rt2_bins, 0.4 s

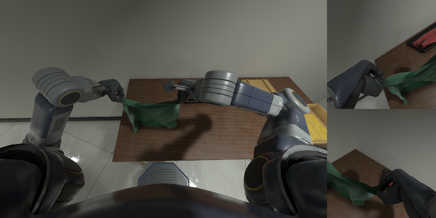R 395 -75 293, 4 15 -99, 100 0 4, 1, tips 16 42 122, 21 56 124, 4 59 124, -13 55 122, -27 58 110. L 396 188 293, 4 -15 -99, -100 1 -4, 0, tips 16 -42 122, 21 -56 124, 4 -58 124, -12 -55 121, -28 -56 110. Base. Head 0 57. Camera 103 0 673, 54 0 -84, 0 -100 0

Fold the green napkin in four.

0 149 128 119 125 133 128 255 128 128 128 128 128 128 128 128 128 128 128 128 128 128 128 149 128 119 130 133 128 254 128 128 128 128 128 128 128 128 128 128 128 128 128 128 128 128 128 128 128 128
